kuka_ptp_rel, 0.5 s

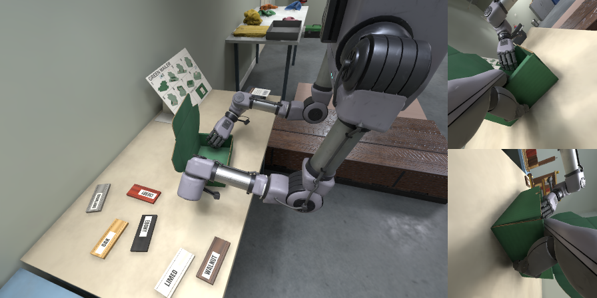R joints 0 -9 100 41 -71 -112, 484 -80 22, 61 15 -78, -8 99 13, 18, tips 15 29 124, 22 63 125, 5 63 125, -12 63 121, -32 64 110. L joints 7 5 96 52 -86 -87, 466 154 24, 24 -18 -95, -3 98 -20, 6, tips 16 -44 123, 22 -64 123, 5 -65 124, -12 -65 121, -32 -68 109. Torso joints 494. Base. Camera 199 642 714, 23 -69 -68, -97 -25 -7

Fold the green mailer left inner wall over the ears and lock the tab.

R: GRIP(14.2)
R: SET_thumb({thumb_x -0.8, thumb_y -10.0, thumb_z 0.5})
R: SET_index({index_x 1.1, index_y 5.7, index_z 0.0})
R: SET_middle({middle_x 0.0, middle_y 6.6, middle_z -0.2})
R: SET_ring({ring_x -1.2, ring_y 5.7, ring_z 0.0})
R: SET_little({little_x -1.2, little_y 4.7, little_z 0.0})
L: PTP_REL {A1 2.00, A2 -3.27, A3 -1.26, A4 -7.06, A5 -4.27, A6 6.45}
L: GRIP(0.0)
L: SET_thumb({thumb_x -3.9, thumb_y 29.8, thumb_z 15.6})
L: SET_index({index_x -0.1, index_y -10.3, index_z 1.9})
L: SET_middle({middle_x 0.0, middle_y -6.3, middle_z 1.2})
L: SET_ring({ring_x 0.1, ring_y -6.8, ring_z 1.7})
L: SET_little({little_x 0.4, little_y -2.2, little_z 0.0})
